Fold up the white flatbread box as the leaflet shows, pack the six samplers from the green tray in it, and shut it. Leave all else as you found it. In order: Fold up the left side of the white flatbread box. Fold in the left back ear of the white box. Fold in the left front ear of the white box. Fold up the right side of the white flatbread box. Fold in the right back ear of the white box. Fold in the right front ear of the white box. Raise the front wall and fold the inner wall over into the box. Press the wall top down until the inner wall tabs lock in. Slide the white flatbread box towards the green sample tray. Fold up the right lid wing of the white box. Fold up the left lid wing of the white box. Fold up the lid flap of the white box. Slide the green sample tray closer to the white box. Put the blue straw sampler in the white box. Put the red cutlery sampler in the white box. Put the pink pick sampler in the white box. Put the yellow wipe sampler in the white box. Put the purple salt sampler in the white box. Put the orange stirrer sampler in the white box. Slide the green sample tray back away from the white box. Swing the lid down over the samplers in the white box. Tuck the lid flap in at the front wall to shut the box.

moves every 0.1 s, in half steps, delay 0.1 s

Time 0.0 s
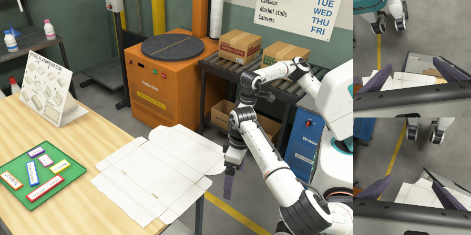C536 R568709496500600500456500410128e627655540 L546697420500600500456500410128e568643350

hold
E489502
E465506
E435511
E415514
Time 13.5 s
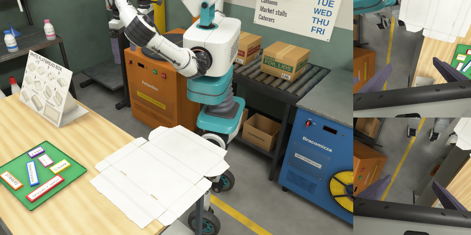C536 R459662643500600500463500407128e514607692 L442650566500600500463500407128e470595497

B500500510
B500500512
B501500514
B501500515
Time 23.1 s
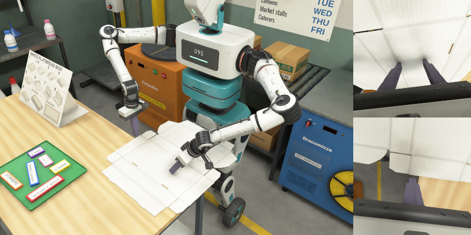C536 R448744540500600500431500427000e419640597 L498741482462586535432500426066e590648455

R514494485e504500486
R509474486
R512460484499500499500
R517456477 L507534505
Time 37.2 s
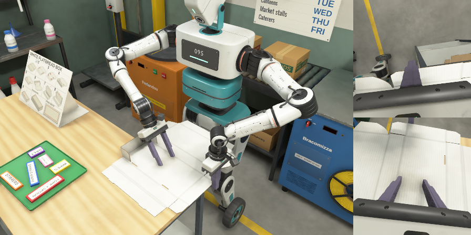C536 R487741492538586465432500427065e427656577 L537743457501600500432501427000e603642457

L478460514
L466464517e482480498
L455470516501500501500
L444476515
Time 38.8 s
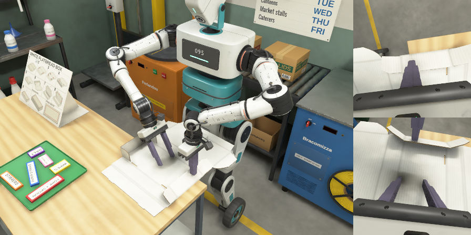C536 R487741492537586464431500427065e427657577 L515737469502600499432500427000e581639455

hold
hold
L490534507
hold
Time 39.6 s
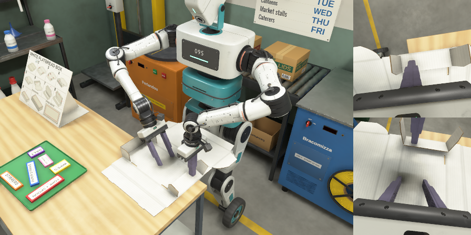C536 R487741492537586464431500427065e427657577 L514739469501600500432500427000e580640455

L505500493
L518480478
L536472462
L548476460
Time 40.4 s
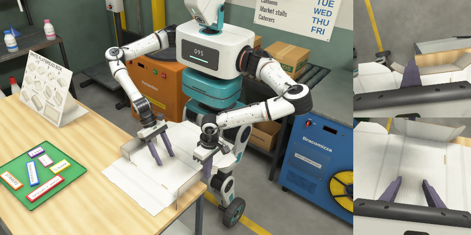C536 R487741492537586464431500427065e427656577 L532736463500600500432500427000e601640457

L532518536
L517516546
L500514551
L482512549
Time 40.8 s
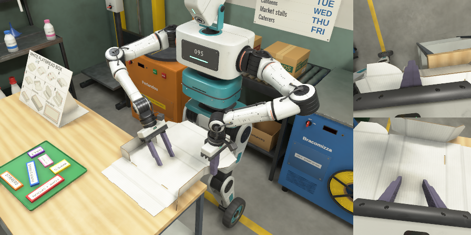C536 R487741492537586464431500427065e427657577 L536739473500600500432500427000e602640457

L467506541
L456502532
L447496515
L442492501
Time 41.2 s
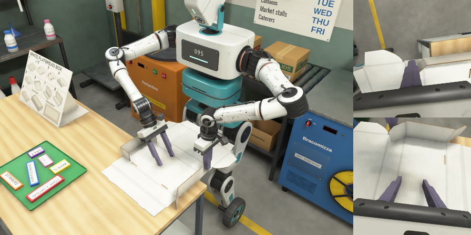C536 R487741492537586464431500427065e427657577 L528739480501600500432501427000e591641456

L446490484e453488499
L454490469
L464492454
L475498448
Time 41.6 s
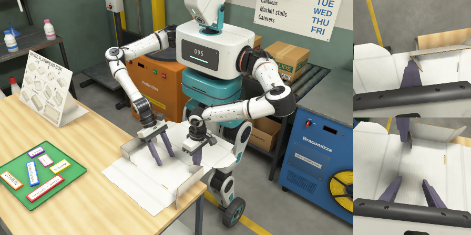C536 R487741492538586464431500427065e427657577 L518737474501600500432501427000e583639455

L490502450
L501502459
L503502476
L495502488
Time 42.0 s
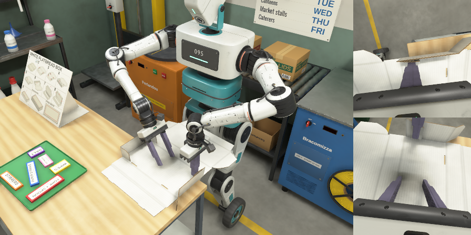C536 R487741492537586464431500427065e427657577 L517737467500600501431501427000e584640455

L471502486
L449498479
L449480476
L463456471
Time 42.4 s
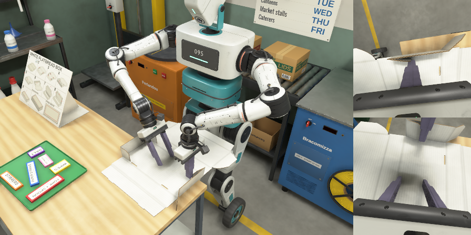C536 R487741492538586464431500427065e427657577 L509736464501600500432501427000e579640455

L484442458e497472503
L500444443
L519468422
L529496410
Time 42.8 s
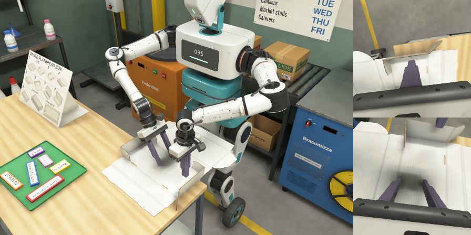C536 R487741492538586464431500427065e427657577 L508724451501600500432500427000e580636456

L520524418
L504544432
L484558450e466526501
L469562463
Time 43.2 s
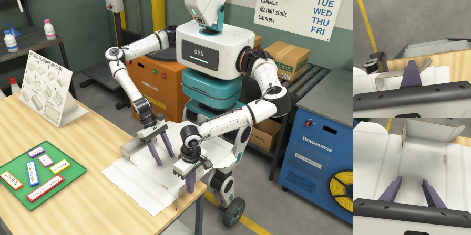C536 R487741492537586464431500427065e427657577 L510731436501600501432501427000e578641456

L458550471
L452534476
L447522489
L445516501
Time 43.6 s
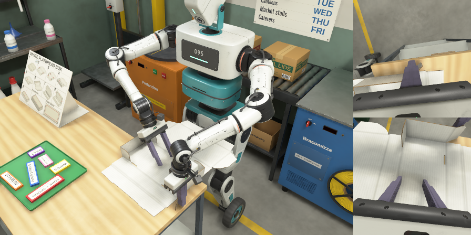C536 R487741492537586464431500427065e427657577 L500739431501600501432501427000e565648458

L447510518
L454506533
L468500542e483490505
L480496550e497482500
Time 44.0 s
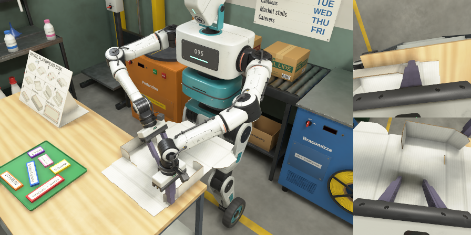C536 R487741492537586464431500427065e427657577 L492740436501600500432501427000e558649460

L497492554e516482494
L514490552e528480489
L529492544e536478489
L541494533
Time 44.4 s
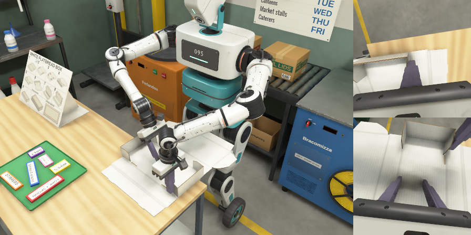C536 R487741492538586464431500427065e427657577 L493737449500600499432500427000e563644458

L551498518
L552502507
L534504499
hold
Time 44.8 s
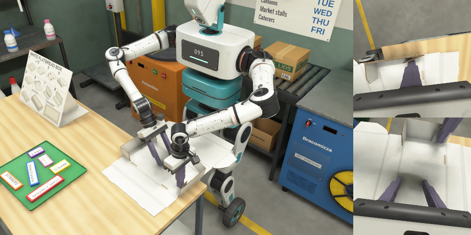C536 R487741492537586464431500427065e427657577 L503737452500600500432500427000e572642456

hold
L499502499
hold
L500502503
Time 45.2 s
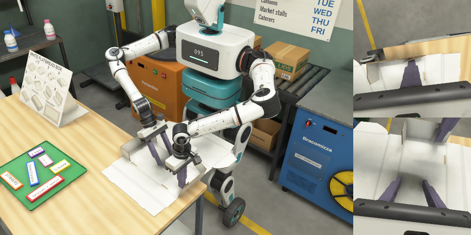C536 R487741492538586464431500427065e427657577 L503737452500600500432500427000e572642456

L504500526
L509494549
L512476540
L516458515
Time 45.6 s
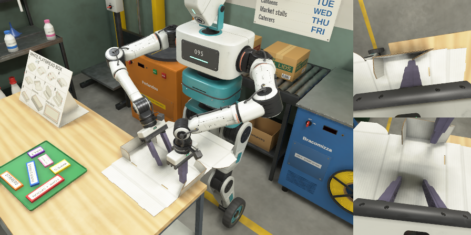C536 R487741492538586464431500427065e427657577 L505734459500600500432500427000e575640456

L525448483e534470499
L535448458e543472500
L547472439e551486500
L553502434
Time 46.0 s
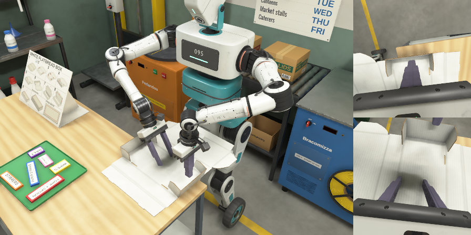C536 R487741492538586464431500427065e427657577 L511724454500600500432500427000e581635456

L532532455
L501548483
L474538513
L463516528
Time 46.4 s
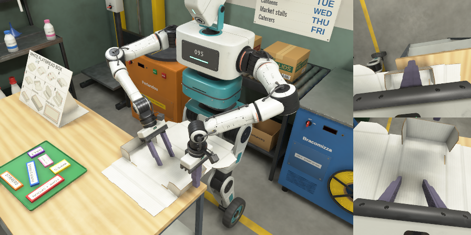C536 R487741492538586464431500427065e427657577 L515731448501600500432501427000e585639455

L472500520
L487492506
L486468502499500501500
L473446506497500503500e490468504
